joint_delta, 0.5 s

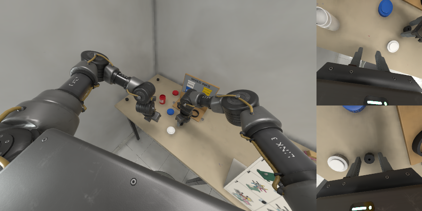R joints 79 -10 -126 55 -55 10 -72, 546 -5 22, -1 0 -100, 80 -60 -1, 50. L joints 84 29 -112 122 -67 -35 -13, 457 178 123, 30 -7 -95, -21 -98 0, 38. Torso joints 887. Base. Head 20 52. Camera 121 26 726, 58 21 -78, 34 -94 0

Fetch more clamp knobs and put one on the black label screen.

R486503524483482484475460 L499500500499501499498500 T501 B500500500 E499500
